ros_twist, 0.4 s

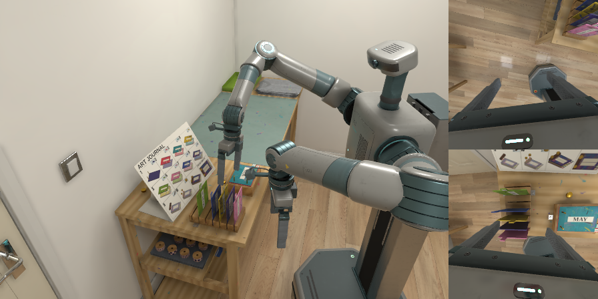R 615 -52 214, 10 11 -99, -49 -86 -14, 128. L 473 312 289, 0 0 -100, 0 -100 0, 128. Base. Camera 612 986 1013, 1 -84 -55, -100 1 -4

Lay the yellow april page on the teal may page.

right_twist: {linear: {x: 0.037, y: 0.081, z: -0.016}, angular: {x: -0.37, y: -0.18, z: 0.29}}
right_gripper: {position: 0.128}
left_twist: {linear: {x: 0.000, y: 0.001, z: 0.000}, angular: {x: 0.00, y: 0.00, z: 0.00}}
left_gripper: {position: 0.128}
cmd_vel: {linear: {x: 0.000, y: 0.000}, angular: {z: 0.000}}
